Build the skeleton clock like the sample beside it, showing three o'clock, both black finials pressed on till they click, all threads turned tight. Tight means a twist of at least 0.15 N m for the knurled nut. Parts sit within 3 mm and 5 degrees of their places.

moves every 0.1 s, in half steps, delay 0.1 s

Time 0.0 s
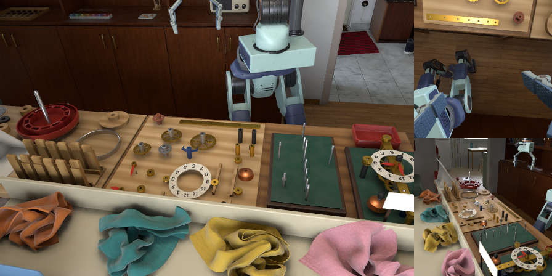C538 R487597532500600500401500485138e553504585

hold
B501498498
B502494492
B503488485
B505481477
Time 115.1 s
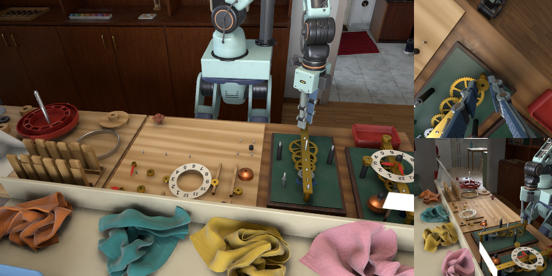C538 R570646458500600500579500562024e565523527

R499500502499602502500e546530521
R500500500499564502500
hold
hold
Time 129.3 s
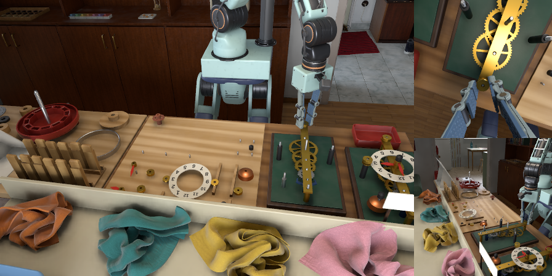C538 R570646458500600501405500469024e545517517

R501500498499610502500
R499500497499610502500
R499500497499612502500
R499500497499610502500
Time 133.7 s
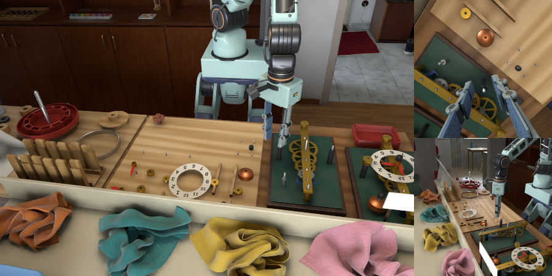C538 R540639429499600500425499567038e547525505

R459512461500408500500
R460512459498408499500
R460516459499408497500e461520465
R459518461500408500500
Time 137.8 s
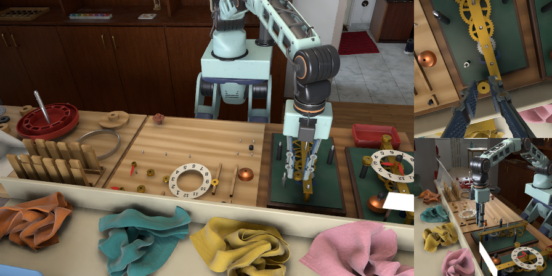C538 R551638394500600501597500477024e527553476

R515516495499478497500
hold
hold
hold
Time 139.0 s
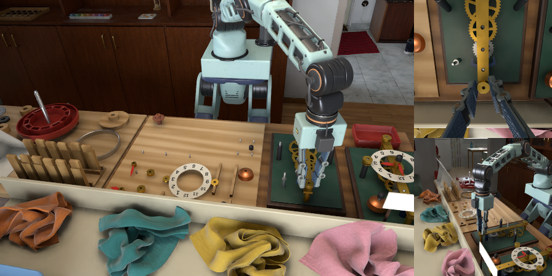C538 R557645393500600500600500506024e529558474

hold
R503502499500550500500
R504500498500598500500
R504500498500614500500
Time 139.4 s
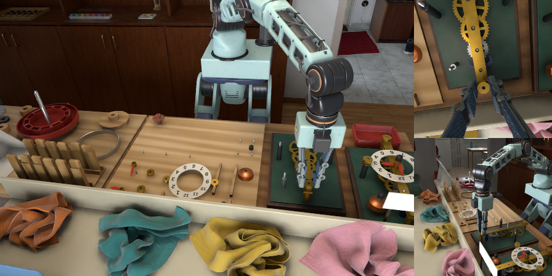C538 R558645393500600500600500491024e530558474

R504500498500614500500
R504500498500614500500
R502500497500616500500
R502500497500616500500
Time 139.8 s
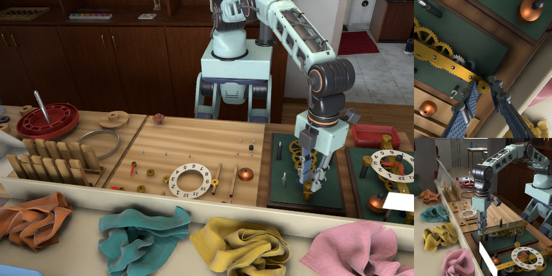C538 R558645392500600501548500412024e533559475

R501500496499616502500
R501500496499616502500
R499500497500614500500
R498500496498614499500e521502502
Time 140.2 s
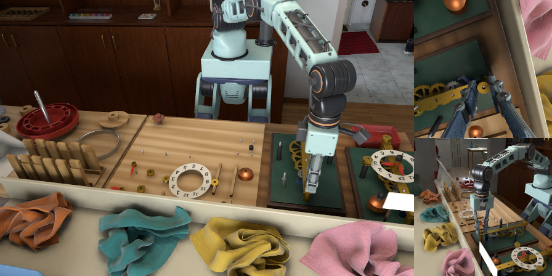C538 R558645391500600501463501407024e536560475

R497500498499616502500
R497500498499616502500
R497500498500616500500
R497500501500616500500
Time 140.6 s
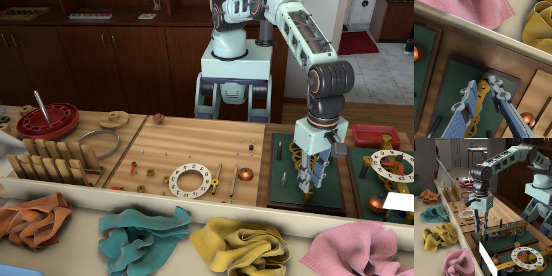C538 R558645391500600500405500469024e540561475

R497500501499614502500
R497500501500614500500
R496500502500616500500
R498500503500616500500
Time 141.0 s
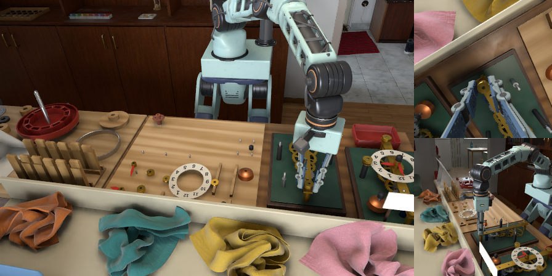C538 R557645391500600500415500553024e542561476

R498500503500616500500
R499500504500616500500
R499500504500614500500
R502500504500616500500
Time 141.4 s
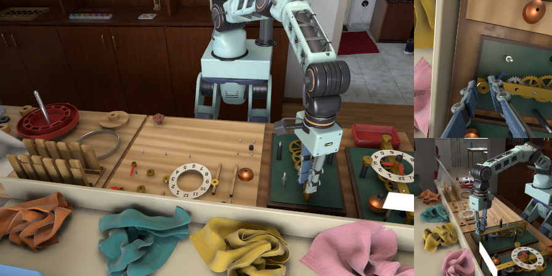C538 R556645392500600500487500599024e544561477

R502500504500616500500
R502500504500616500500
R503500502500616500500
R503500502500614500500
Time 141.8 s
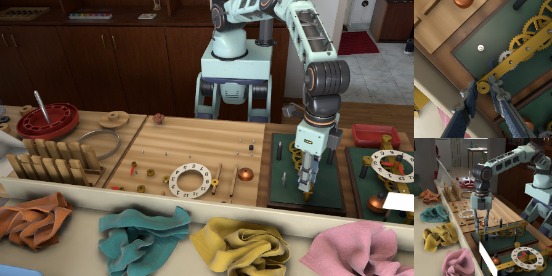C538 R556645392500600500568500573024e548561478

R504500501499606502500
R503500499499566502500
R503500499500524500500
hold
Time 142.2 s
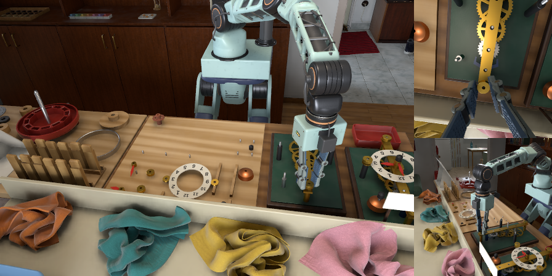C538 R557645393500600500598500520024e550562479

hold
R500500500500500500510
R500500500500500500508
hold
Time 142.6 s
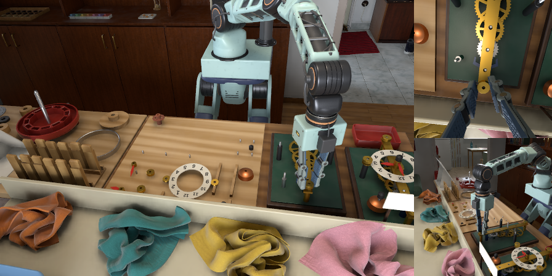C538 R557645393500600500598500519024e550562479

hold
R500502500500492500500
R501502496500452500500e498506499
R500500493500408500500
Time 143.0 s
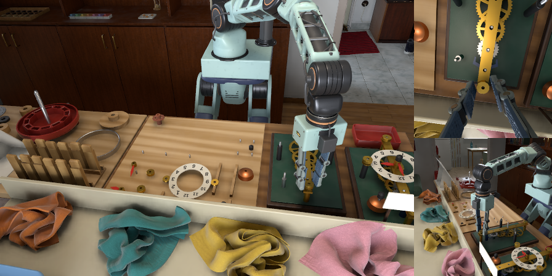C538 R557645393500600500597500526032e550562479

R500500493500390500500
R499498497500388500500
R500498500500386500500
R500500500500386500500
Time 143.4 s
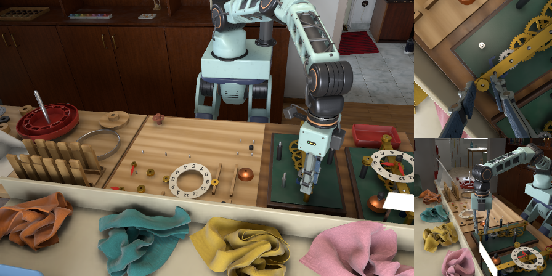C538 R557645392500600500547500588032e548562478

R500500500500386500500
R500500500500386500500
R500500500500388500500
R500500500500386500500
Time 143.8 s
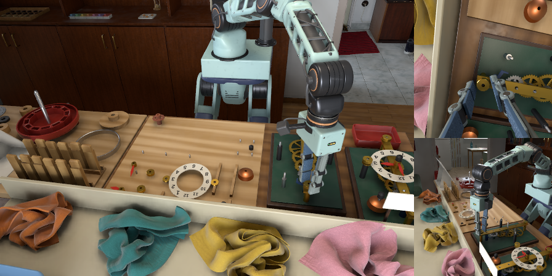C538 R557645392500600500463500593032e545561477

R500500500500388500500
R497500501500386500500
R500500500502386501500
R500500500502386501500e493504496
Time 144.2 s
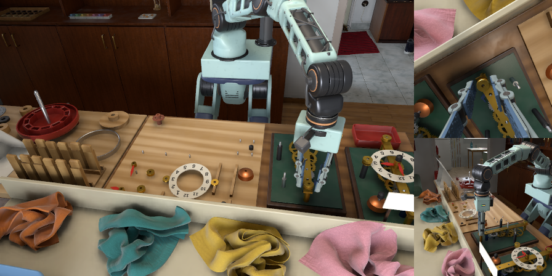C538 R557645392500600500405500532032e542559477

R500500500500386500500
R500500500500388500500
R500500500500388500500
R500500500500386500500
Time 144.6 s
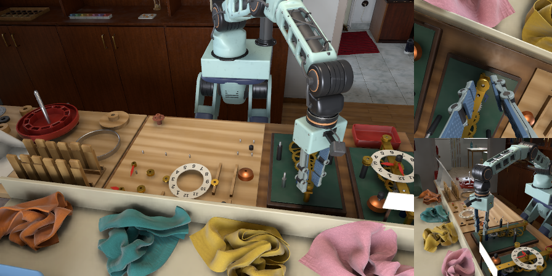C538 R557645392500600500409500459032e539559476

R500500500500386500500
R500500500500388500500
R500500500502388501500
R500500500502386501500
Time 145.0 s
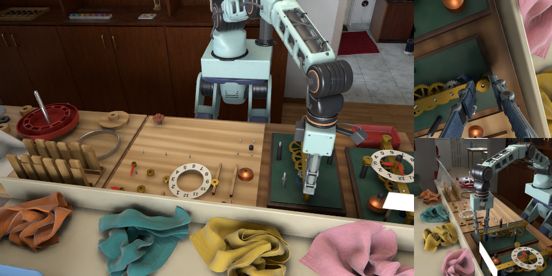C538 R557645392500600500483500402032e536559475

R500500500500386500500
R500500500500394500481
R500498500500434500500
hold
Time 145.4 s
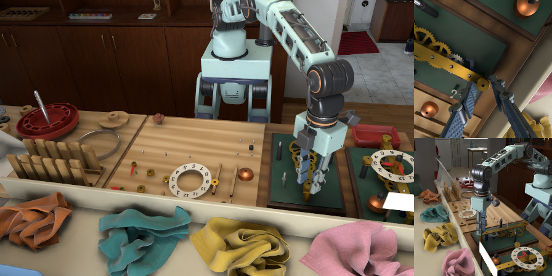C538 R557645392500600500558500419027e533559474

hold
hold
hold
hold
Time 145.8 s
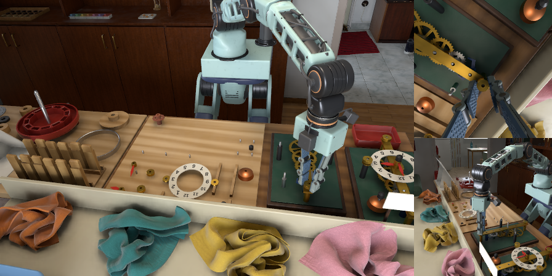C538 R557645392500600500561501421022e533560474

hold
R500500500500548500500
R500500500500596500500
R500500500500612500500
R500500500500612500500
